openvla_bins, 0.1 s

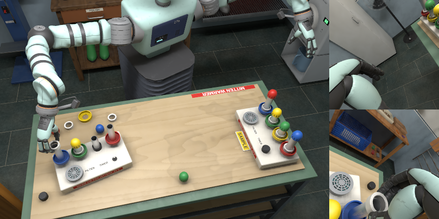R -367 116 913, 0 62 78, -31 74 -59, 28, tips 12 18 104, 20 60 105, 5 59 105. L 551 -250 1131, 0 62 79, -53 -67 52, 81, tips 13 10 103, 18 -89 104, 3 -90 105. Base. Camera 1806, 0 -62 -79

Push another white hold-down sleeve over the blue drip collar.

128 133 136 128 128 128 41 128 128 128 128 128 128 128 128 128 128 128 128 128 128 128 255 128 128 128 128 128 128 128 128 128 128 128 128
